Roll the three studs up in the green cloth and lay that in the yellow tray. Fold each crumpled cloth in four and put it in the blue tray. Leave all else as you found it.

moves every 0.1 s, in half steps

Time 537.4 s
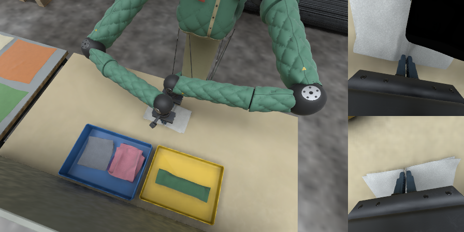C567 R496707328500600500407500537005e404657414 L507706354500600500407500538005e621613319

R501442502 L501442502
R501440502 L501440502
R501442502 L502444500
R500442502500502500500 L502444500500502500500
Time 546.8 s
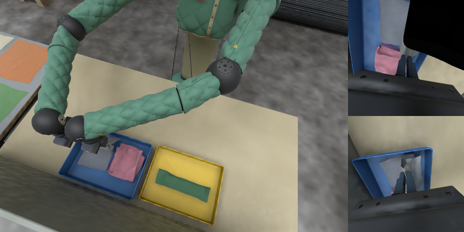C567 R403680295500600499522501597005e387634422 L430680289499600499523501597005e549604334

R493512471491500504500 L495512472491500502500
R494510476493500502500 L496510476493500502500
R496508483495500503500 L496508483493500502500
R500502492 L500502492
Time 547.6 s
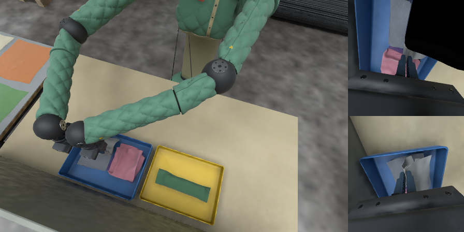C567 R401683290498600493522507597005e389635420 L428684283498600493523507597005e546606335

hold
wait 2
R502498500
hold
hold
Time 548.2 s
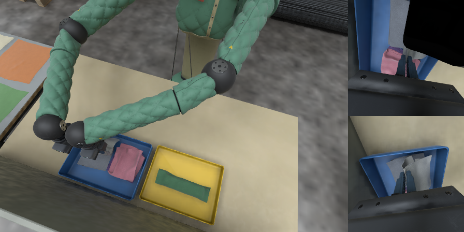C567 R401684289498600493522507597005e389636420 L428684283498600493523507597005e546606335

hold
hold
R505482514 L507484514502500500500
R508468525502500499500 L510470525
R510458534504500499500 L513458532502500499500e489490503
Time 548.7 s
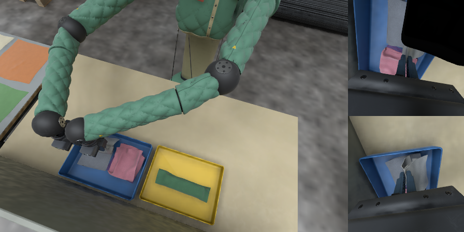C567 R401680293498600495522506597005e388635421 L429680287498600494523506597005e549605334

R512456536504500499500 L514454534505500497500e490484506
R510454534504500499500 L510452534504500499500
R509452529504500499500 L509454531504500499500
R510452527504500499500 L510454527504500499500
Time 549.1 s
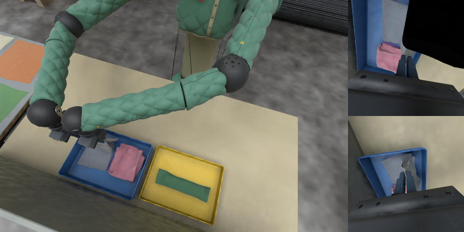C567 R403671299498600497522503597005e385632425 L431670293499600497522503597005e553598332

R510450525 L510450525504500499500
R510450527504500499500 L510450527504500499500
R507454529 L509454529
R509462531502500499500 L511464532502500499500e490492506
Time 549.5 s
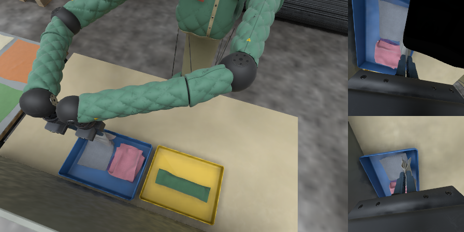C567 R405661305499600499522501598005e382629428 L432661299499600499522501597005e556594330

R510472535e492492508 L512472536e491492504
R514480543 L512480542
R514484549 L512484549
R514490549 L514490551
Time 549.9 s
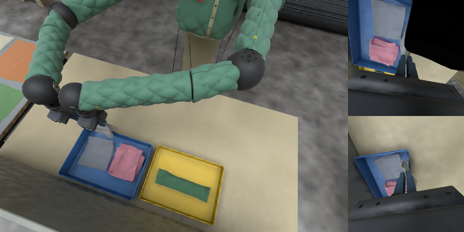C567 R407658313499600500522500598005e378627434 L434658307500600500522500597005e560590329

R513492547 L515492545
R511500538 L512500536e493510502
R509508529 L509508529e491512504
R509518523 L508518525e489522503
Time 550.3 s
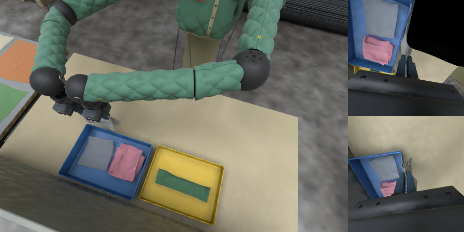C567 R409659322499600500522500598005e376628441 L436659316500600500522500597005e562589328

R508524518 L507524520e489528503
R505524514 L505526514e482526506
R502524507 L505524505
R502522499504500499500 L502522499504502499500
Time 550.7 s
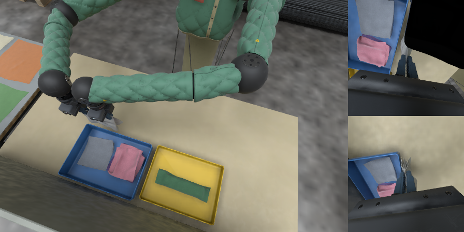C567 R409666324500600500522500598005e375631444 L437665318500600501522499597005e563592327

R502518492507500498500 L500518492506500500500
R501520488507500498500 L499520487507500498500
R498516485507500498500 L500516485507500498500
R497508481507500498500 L498510483506500500500
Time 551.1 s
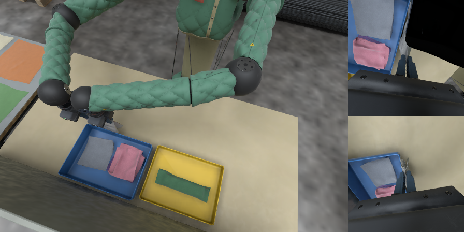C567 R408670320502600506522494597005e377633440 L436670314502600506522493597005e561597328

R498504477504500499500 L497504479504500499500
R497500472504500499500e523500458 L497502472504500499500
R495500470e524498454 L496500468502500499500
R494500466502500500500e524498453 L494500466502500499500
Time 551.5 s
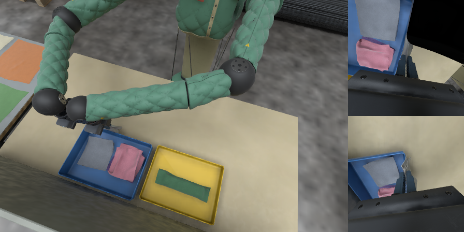C567 R407671314503600509522490597005e380632433 L434671308503600509522490597005e557599329

R495502464502500500500 L494502466
R493500463 L495502464
R494504466 L495506464
R494512466498500501500 L494512466498500501500
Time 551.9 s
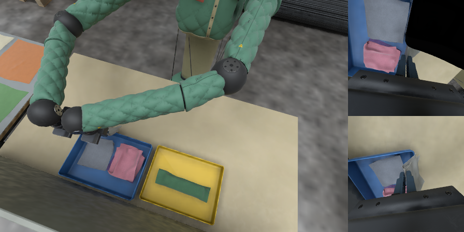C567 R405673306503599510522490597005e384632426 L432673299503599510522489597005e552601332

R494516466495500503500 L494516466495500503500e457520524
R495516470495500503500 L497516470495500503500
R498510477496500501500 L498510477496502501500
R501504488 L499504487
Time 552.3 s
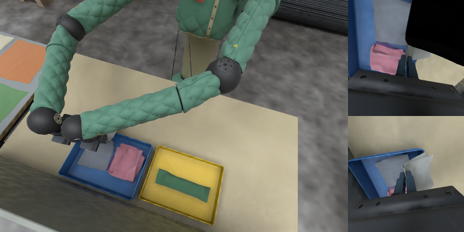C567 R403677299502600507522492597005e387633422 L430676293502600507523492597005e549603334

hold
hold
hold
hold
R502496500
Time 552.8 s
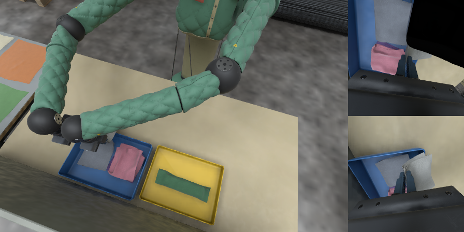C567 R403677299502600507522493597005e387633421 L431676293502600507523493597005e548603334

hold
hold
L503498503
hold
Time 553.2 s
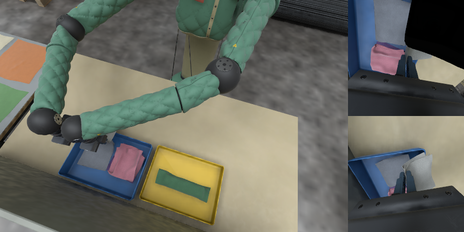C567 R403677299502600507522493597005e387633421 L430677293502600507523493597005e548603334

hold
L501496502
hold
hold
hold
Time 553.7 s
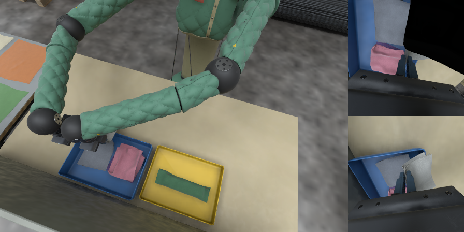C567 R403677299502600507522493597005e387633421 L430677293502600507523493597005e548603334

R503506497 L503506497
R501516490 L502516492
R499524487 L501524488
R500526485 L500526485
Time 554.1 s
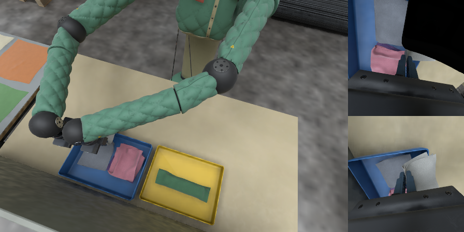C567 R403680297502600507522493597005e388634420 L430680291502600507523492597005e546606335

R500526485 L500526485
R500524485498500501500 L499524487498500501500
R498524485495502503500 L501524486496500501500
R498522485493500502500 L501524486493500502500
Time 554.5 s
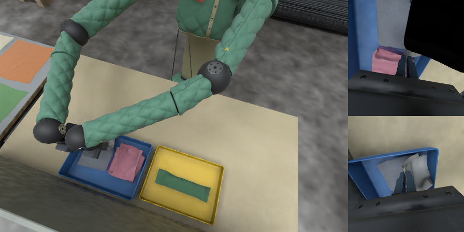C567 R402686294502600506522493597005e391637417 L429686288502600506523493597005e543610337

R498522483493500502500 L500524485493500502500
R499522481493500502500e522506477 L498522483491500502500
R498522477491500504500 L497522479491500504500
R496520474491500504500 L498520475491500504500
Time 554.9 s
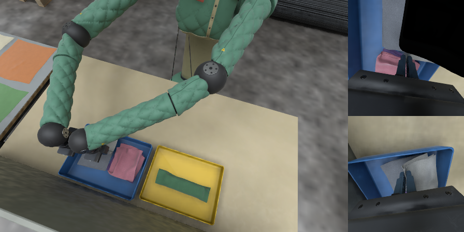C567 R401692289500600500522500597005e392638416 L428693283500600500523500597005e541613339

R498520477491500504500 L500516475491500504500
R499512481491500502500 L501510482491500502500
R499504489 L502504492
hold
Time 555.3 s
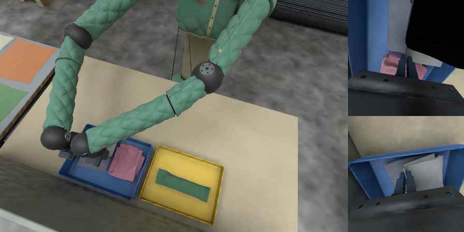C567 R400696285499600495522505597005e394639415 L427696278499600496522505597005e539615341

R502494500500500502500
hold
R503496503
hold
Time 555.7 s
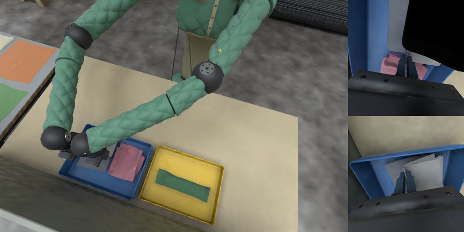C567 R400696284498600495522505597005e394639415 L427696278499600495522505597005e539615341

hold
hold
R501500494498500501500 L503500497498500501500
R499504487496500501500 L501504490495500503500
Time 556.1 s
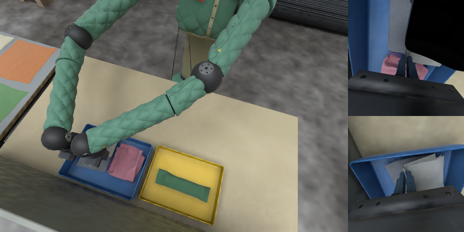C567 R400697283497600494522506597005e394639414 L427697277498600494522506597005e538615341

R499508481494500500500 L500508485493500502500
R499510479493500502500 L501510482493500502500
R499510481493500504500 L502510482493500502500
R498510483493500502500 L501510486493502502500
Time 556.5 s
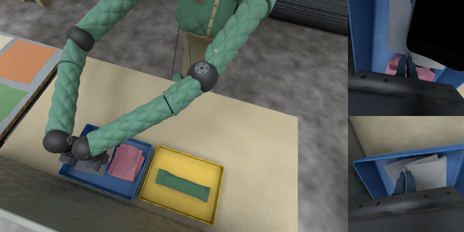C567 R399700279496599490522510597005e396641413 L426700273497600491522510597005e536617343

R498510485493500502500 L502508490493502502500
R499510487 L504506493495500503500
R500504494 L507502498
hold
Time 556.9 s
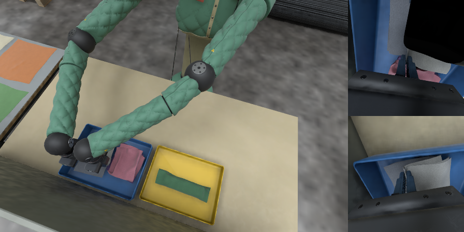C567 R398703277495599487522513597005e398642411 L425702271495599488522513597005e534619345

L507494506498500500500
L507494506
hold
R504496501498500500504 L509494506500500500510
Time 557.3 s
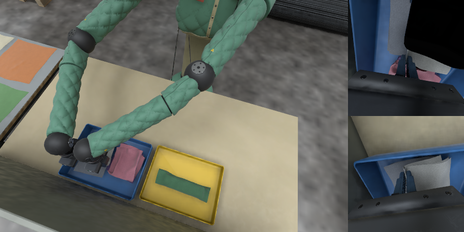C567 R398702277495599487522514597005e398642411 L425702271496599487522513597005e533619346

R502496499 L507494504498500501505
R500494498498500501512 L506494501498500501516
R501494496 L506492500498500501500
R501494494498500501507 L506492501498500501519
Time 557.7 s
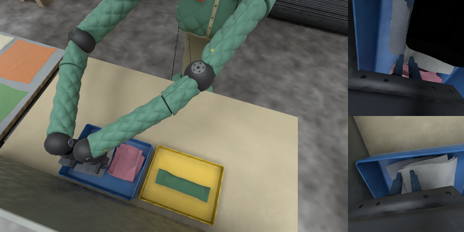C567 R397702275495599486522515596028e398642411 L425702269495599486522515596026e533619346

R502494492496500501500 L507492498496500501500
R502494492496500501500 L505494497496500501500
R500496492496500501500 L505492497495500503500
R499494489495500503500 L505492497495500503500
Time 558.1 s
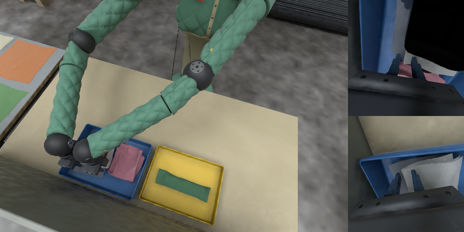C567 R397702273494598483522518596028e398642411 L424702267494598483522518596029e532620346

R499492487495500503500 L506490491493500502500
R499492487493500502504 L505490495493500502503
R499492489493500502500 L507488496493500502500
R500490492493500502500 L507486498493500502505
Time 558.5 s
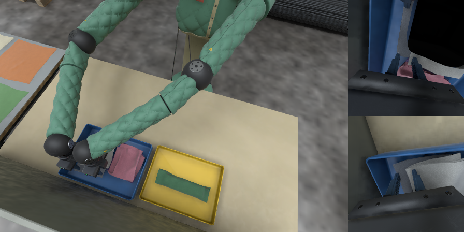C567 R396701270492597478521523595032e399642410 L423701264493598479522522595034e531619347

R501482496493500502500 L506478501493500502500
R500472500493500502504 L507470504493500502500e480496515
R502460500 L507460504495500503500
R504452501498500501500 L505450503495500503505
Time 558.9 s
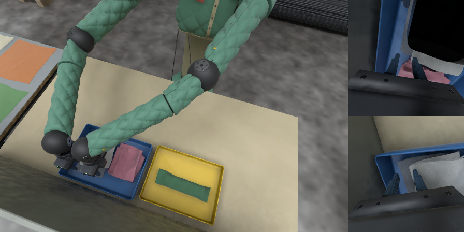C567 R396695270491596475521527594036e397641412 L424695264491596475521527594039e536614343

R504446507e503480488 L505446512
R506442518500500500504 L508440518502500500500
R504442524502500499500 L509442523
R509450521502500499500 L507450522502500499500
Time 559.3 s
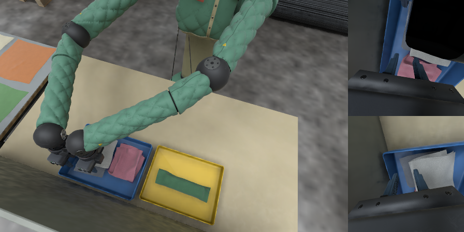C567 R397684273491596475521526594040e393636414 L424684267491596475521526594039e542606338

R507470512 L507470514
hold
hold
hold
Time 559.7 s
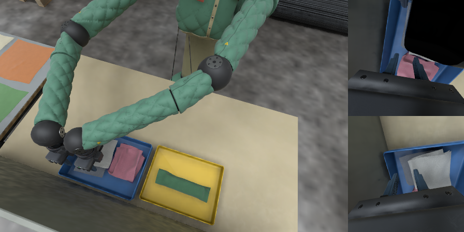C567 R397682274491597475521526594040e392635415 L424682268492597476521526594039e543605337

R501484521502500500503 L522484512502500500504
R500468539504500499507 L544468521504500499509e529490485
R502456550504500499500 L562456524504500499500e546480474
R502454556505500497504 L567452529504500499505
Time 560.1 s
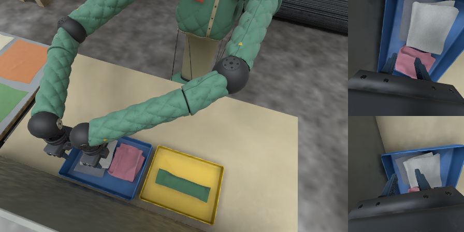C567 R397676282492597478521523595052e388634419 L433676272492597478521523595053e553599331

R498450564507500498500 L575450529507500498500
R497454567509500498505 L578452534509500498504e560476476
R500452566507500496500 L580454535509500498500
R501454568507500496503e480486530 L584452536509500496503
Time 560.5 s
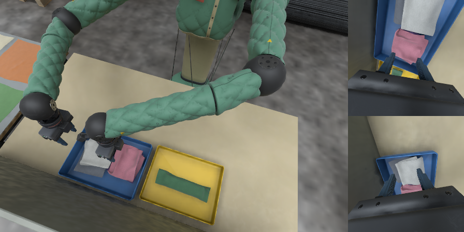C567 R397666296494598482522518596060e382631429 L450666279494598483522518596060e573589324

R505460569507500498500e481484528 L583460538509500496500
R506464567509500498500 L583464538507500498500
R510474565509500498500 L583474538507500498500
R513478563507500498504 L583480538509500498504e560494490
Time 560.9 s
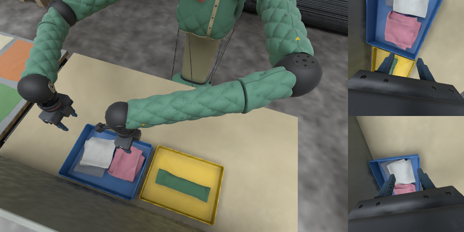C567 R398660311495599488522513597064e376627439 L467660287495599487522514597064e591584320

R512482567507500498500 L589484541509500498500
R515482572507500498500 L592482544507500496500
R518484575507500498500 L597484547507500496500
R518484575507500496504 L599484550509500498504
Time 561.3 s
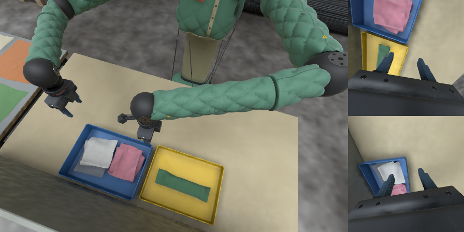C567 R401657326497600492522509597068e372626449 L486657296497600492522509597068e610580319

R519484573507500496500 L597486547509500498500e580500502
R517486570507500498500 L595488547507500498500e571492506
R516488566507500498500 L588490545507500498500
R517490564507500498500 L584492542507500496500
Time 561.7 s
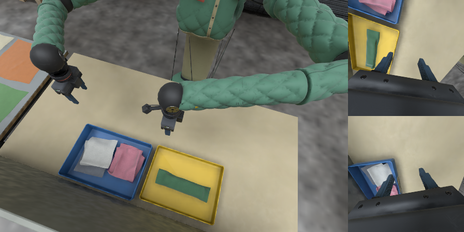C567 R405655341498600497522504597067e368625460 L506655306498600496522504597068e630578320

R515488553504500499500 L575490538
R512492549504500499503e495494521 L568492534505500497503
R510492542505500497500e496492516 L557492527
R509492531 L544492521504500499500
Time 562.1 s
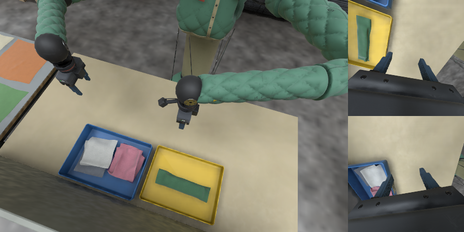C567 R407653350500600499522501597070e366622468 L519653312500600499523501597071e643577323

R506496516 L525496515
R504498507502500500500
hold
hold
